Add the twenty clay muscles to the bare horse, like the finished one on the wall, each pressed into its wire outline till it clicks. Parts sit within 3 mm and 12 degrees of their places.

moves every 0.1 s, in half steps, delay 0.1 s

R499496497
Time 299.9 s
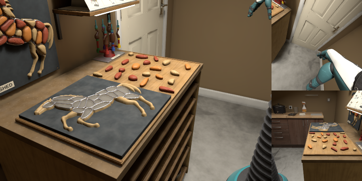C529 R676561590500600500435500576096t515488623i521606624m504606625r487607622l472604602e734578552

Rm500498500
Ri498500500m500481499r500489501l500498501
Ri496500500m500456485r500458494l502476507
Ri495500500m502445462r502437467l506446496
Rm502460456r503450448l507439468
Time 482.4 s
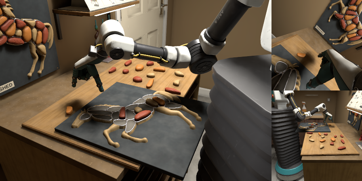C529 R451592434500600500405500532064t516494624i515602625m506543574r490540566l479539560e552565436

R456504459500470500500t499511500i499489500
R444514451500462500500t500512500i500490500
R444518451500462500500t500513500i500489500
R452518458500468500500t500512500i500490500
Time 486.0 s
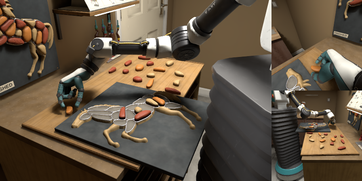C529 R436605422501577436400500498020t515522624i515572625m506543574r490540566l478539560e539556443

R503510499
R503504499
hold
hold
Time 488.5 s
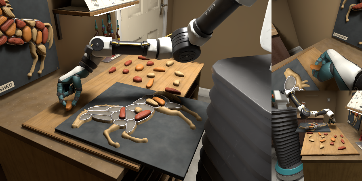C529 R436603423501585447400500498007t515531623i516563624m506545563r490542557l478541552e539558441

R491492495561500502500
R489494496566500502500
R487496495573502500500
R488498493575502501500
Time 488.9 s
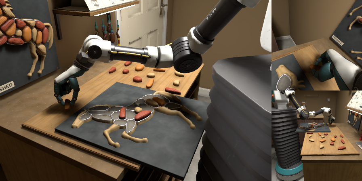C529 R434603424500598482400500498007t515531623i516563624m506545563r490542556l478542551e538563430

R488500491577500502500
R490502494575500501500
R491502496573500500500
R491502496566500500500
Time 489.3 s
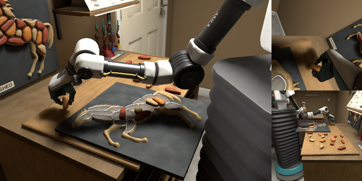C529 R431603425499596529400500499007t515531623i516563624m506545563r490542556l478542551e534568410

R493504497560498500500
R493504495553498501500
R495502496545500500500
R497500497534500500500
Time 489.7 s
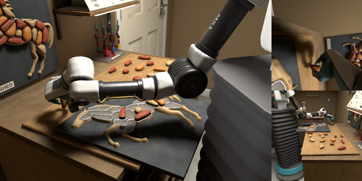C529 R429604426499577564400500498007t515531623i516563624m506545563r490542556l478542551e533568398

R498500499523500500500
R500502500513498501500
R500504500
R503506499502500501500
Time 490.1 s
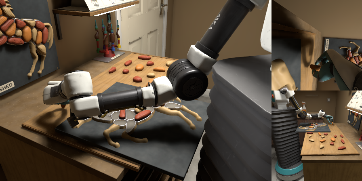C529 R429604426499565576400500498007t515531623i516563624m506545563r490542556l478542551e532567395

R503508499
R501506496
R502504494
R502500490
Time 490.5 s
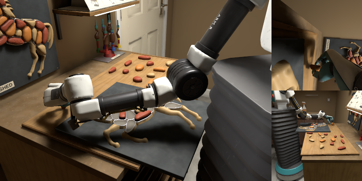C529 R429606426499564577400500498007t515531623i516563624m506545563r490542556l478542551e532567395

R504500491
R502500490
R504500491
R502502490
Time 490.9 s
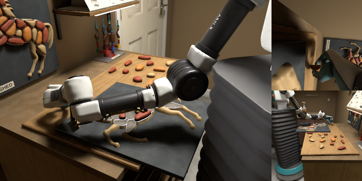C529 R429606425499564577400500498007t515531623i516563624m506545563r490542556l478542551e532567394

R502502490
R501502492
R502500494
Rt501505499i501494499r500501499
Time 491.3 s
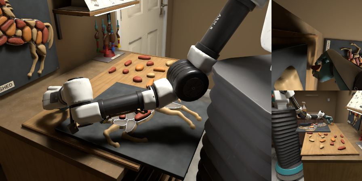C529 R429607423499564577400500498007t515531623i516562624m506545563r490542556l478542551e532567393

Rt501502500i500498500r500501500
Rt501501500m500500502r500500502l501499502
Ri500499500
Rt500501500i500499500m500500501r500499500l500500501
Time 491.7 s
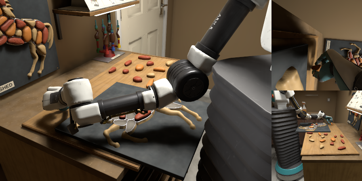C529 R429607423499564577400500498008t515530624i516563625m506545563r490543557l478542551e532567393

Rt500499500i500501500m500500499r500500498l500500499
Rt500497500i500503500
Rt500495500i500505500m500500499l500501499
Rt500489500i500511500m500499504r500499502l500499503
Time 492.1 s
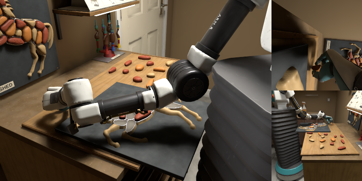C529 R429607423499564577400500498010t515529624i516564625m506545564r490542556l478541552e532567393

Rm500499507r500498506
Ri500507500m500499507r500500505l501498506
Rt501497500m500500506r500500503
Rm500500504r500500502l501499504
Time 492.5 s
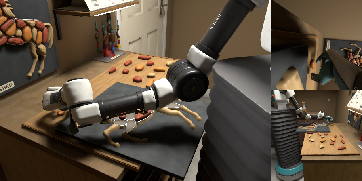C529 R429607423499564577400500498025t514519624i515575625m506543570r490541561l478540555e532567393

Rr500500502l500500502
R503490499r500500502l500500502
R503484499m500500501r500500502
R503474499r500500502
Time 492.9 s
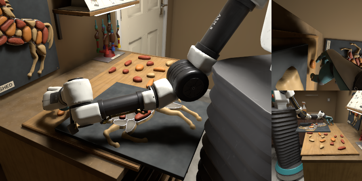C529 R429607423499564577400500498027t515518624i515576625m506543574r490541563l478539559e532567393

R501468496
R501470496r500499501
R503476499
R502482501494500500500
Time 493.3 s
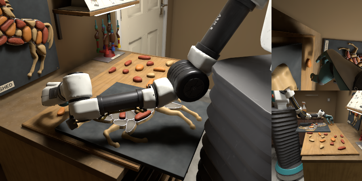C529 R429603423499564577400500498027t515518624i515576625m506543574r490541565l478539560e532567393

R502486501485500501500
R503484503472500500500
R502482505460500499500
R501478509449500499500
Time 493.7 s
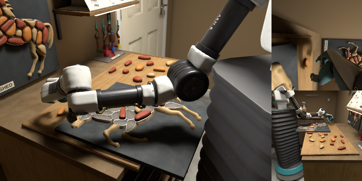C529 R429601423499571571400500498027t515518624i515576625m506543574r490540566l478539560e532568394

R501476509438500500500
R503476510434500500500
R503476510434500500500
R502480507441500498500
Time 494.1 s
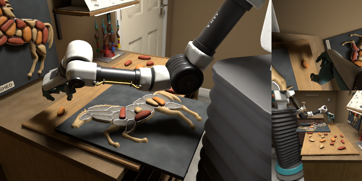C529 R428598424499592540400500498027t515518624i515576625m506543574r490540566l478539560e531567405

R502482505447500499500
R503488503460500497500
R504490501472500500500
hold
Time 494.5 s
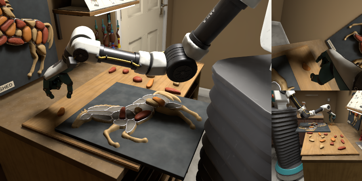C529 R429595424500600506400500498027t515518624i515576625m506543574r490540566l478539560e531564419

hold
hold
hold
B502503500
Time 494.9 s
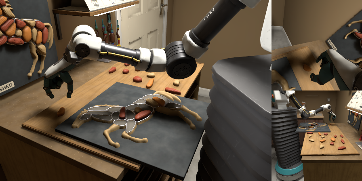C529 R429595424500600500400500498027t515518624i515576625m506543574r490540566l478539560e531563422

B509513500
B517528500
B525540499
B529546499
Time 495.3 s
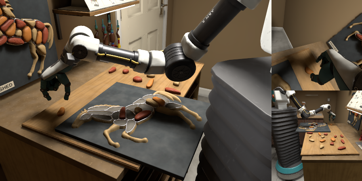C529 R427595418500600500400500498027t515518624i515576625m506543574r490540566l478539560e529563416

B529545500
B524539500
B516527500
R507498516 B507512500
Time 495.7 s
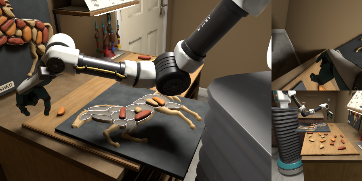C529 R418595395500600501400500498027t515518624i515576625m506543574r490540566l478539560e521563396

hold
hold
hold
hold
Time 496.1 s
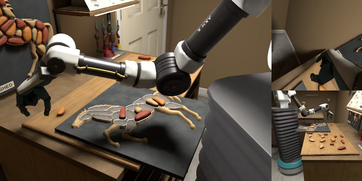C529 R418595397500600500400500498027t515518624i515576625m506543574r490540566l478539560e521563394

hold
hold
hold
hold
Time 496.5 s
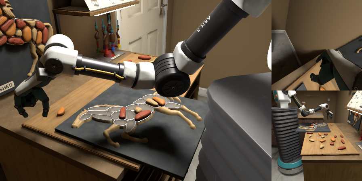C529 R418595395500600501400500498027t515518624i515576625m506543574r490540566l478539560e520563393

hold
hold
hold
R503494499500508500500t500492500i500508500
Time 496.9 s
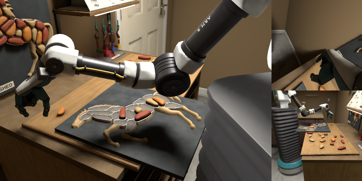C529 R418595396500600500400500498027t515518624i515576625m506543574r490540566l478539560e520563393

R505492504500514500500
R506492511500524500500
R509492514500528500500
R511492517500536500500
